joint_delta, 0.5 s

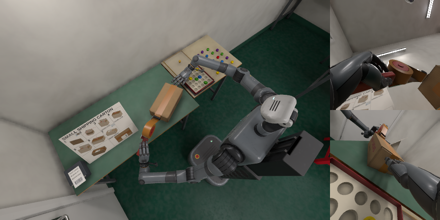R joints 57 41 -47 56 117 -68 -76, 669 -140 831, 3 29 -96, 10 95 29, 28, tips 58 103 74, 33 143 97, 6 152 102, -22 144 97. L joints 4 23 45 64 146 -97 -102, 483 441 902, 77 -62 12, 16 2 -99, 15, tips 21 -30 124, 25 -64 124, 6 -59 122, -13 -53 116. Torso joints 606. Base. Camera 217 471 1968, 30 -26 -92, -70 -72 -2

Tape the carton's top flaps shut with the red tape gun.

R492507498525498511512499t499501500i500499501m500501500r500500500 L511493487512483492480485t500465485i498518493m500509495r501510494 B500500500
